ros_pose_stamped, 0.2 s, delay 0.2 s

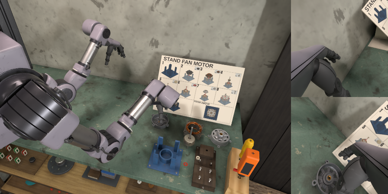R 573 -168 71, 0 1 -100, 74 67 0, 96, tips 15 -12 123, 26 105 125, 5 106 125, -11 40 67, -27 38 59. L 597 177 235, 0 0 -100, -100 0 0, 96, tips 15 12 123, 26 -105 124, 5 -106 125, -16 -106 122, -40 -102 103. Base. Camera -51 -602 810, 58 50 -64, 66 -75 2
right_pose: {position: {x: 0.5730, y: -0.1679, z: 0.0713}, orientation: {x: -0.406, y: -0.914, z: -0.003, w: 0.004}}
right_gripper: {position: 0.0960}
right_thumb: {thumb_x: 0.0151, thumb_y: -0.0121, thumb_z: 0.1229}
right_index: {index_x: 0.0259, index_y: 0.1048, index_z: 0.1247}
right_middle: {middle_x: 0.0050, middle_y: 0.1059, middle_z: 0.1253}
right_ring: {ring_x: -0.0113, ring_y: 0.0400, ring_z: 0.0666}
right_little: {little_x: -0.0270, little_y: 0.0376, little_z: 0.0594}
left_pose: {position: {x: 0.5969, y: 0.1770, z: 0.2355}, orientation: {x: 0.707, y: -0.707, z: 0.000, w: 0.000}}
left_gripper: {position: 0.0960}
left_thumb: {thumb_x: 0.0150, thumb_y: 0.0120, thumb_z: 0.1231}
left_index: {index_x: 0.0259, index_y: -0.1054, index_z: 0.1244}
left_middle: {middle_x: 0.0050, middle_y: -0.1062, middle_z: 0.1253}
left_ring: {ring_x: -0.0161, ring_y: -0.1064, ring_z: 0.1217}
left_little: {little_x: -0.0397, little_y: -0.1020, little_z: 0.1032}
base: {forward: 0.0000, left: 0.0000, turn_left: 0.000}

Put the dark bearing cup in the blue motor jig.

right_pose: {position: {x: 0.5713, y: -0.1693, z: 0.0532}, orientation: {x: -0.406, y: -0.914, z: -0.003, w: 0.001}}
right_thumb: {thumb_x: 0.0152, thumb_y: -0.0122, thumb_z: 0.1229}
right_index: {index_x: 0.0262, index_y: 0.1054, index_z: 0.1247}
right_middle: {middle_x: 0.0050, middle_y: 0.1054, middle_z: 0.1253}
right_ring: {ring_x: -0.0112, ring_y: 0.0400, ring_z: 0.0665}
right_little: {little_x: -0.0268, little_y: 0.0377, little_z: 0.0594}
left_pose: {position: {x: 0.5970, y: 0.1771, z: 0.2355}, orientation: {x: 0.707, y: -0.707, z: 0.000, w: 0.000}}
base: {forward: 0.0001, left: 0.0001, turn_left: 0.000}
